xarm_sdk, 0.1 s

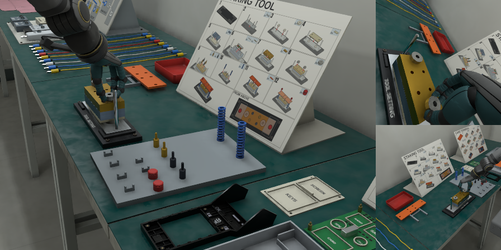R 435 7 88, 1 0 -100, 86 51 1, 21, tips 13 22 104, 18 56 105, 4 55 105. Base. Camera 176 -869 434, 42 81 -42, 89 -46 1
arm.set_servo_cartesian([435.0, 6.6, 87.5, 179.6, 0.1, 121.0])
arm.set_gripper_position(221)
arm.move_thumb(12.6, 22.0, 104.3)
arm.move_index(18.1, 56.0, 105.1)
arm.move_middle(3.7, 55.0, 105.0)
base.move(0.0, 0.0, 0.0)

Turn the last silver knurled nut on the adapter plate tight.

arm.set_servo_cartesian([434.8, 6.5, 87.7, 179.6, 0.1, 120.4])
arm.set_gripper_position(44)
arm.move_thumb(14.6, 40.0, 99.3)
arm.move_index(17.0, 44.5, 102.1)
arm.move_middle(3.7, 50.4, 103.0)
base.move(0.1, 0.0, 0.0)
